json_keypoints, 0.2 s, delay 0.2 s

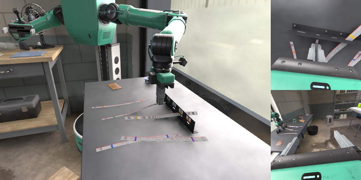R 512 -64 1110, 60 79 -10, 80 -60 9, 110. L 459 719 882, -1 -1 -100, 71 70 -1, 6. Camera 983 912 1173, -79 -46 -41, -50 87 -1
{"right": {"points": [439.2, -159.3, 1122.2, 459.8, -25.6, 1104.4, 563.4, -103.2, 1115.9]}, "left": {"points": [459.9, 719.5, 1001.8, 468.7, 728.0, 881.7, 449.9, 709.4, 881.9]}}

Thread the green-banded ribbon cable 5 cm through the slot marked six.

{"right": {"points": [439.3, -159.4, 1121.9, 460.0, -25.7, 1104.2, 563.6, -103.4, 1115.8]}, "left": {"points": [457.8, 721.3, 1001.9, 465.6, 728.9, 881.8, 448.6, 712.0, 882.0]}}
